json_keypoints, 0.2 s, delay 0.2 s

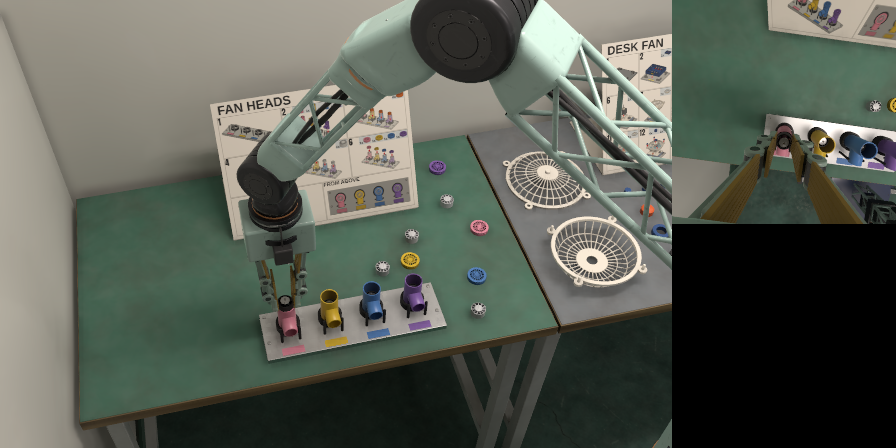R 669 -517 914, 0 0 -100, -100 0 0, 28. Base. Camera 758 382 2144, -14 -64 -75, -98 22 -1
{"arm": {"points": [669.0, -517.0, 1033.9, 693.2, -517.2, 913.9, 644.9, -517.0, 913.9]}, "base": [0.0, 0.0, 0.000]}

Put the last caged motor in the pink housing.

{"arm": {"points": [669.1, -517.0, 1029.6, 691.0, -517.3, 909.6, 647.4, -517.1, 909.6]}, "base": [0.1, 0.0, 0.000]}
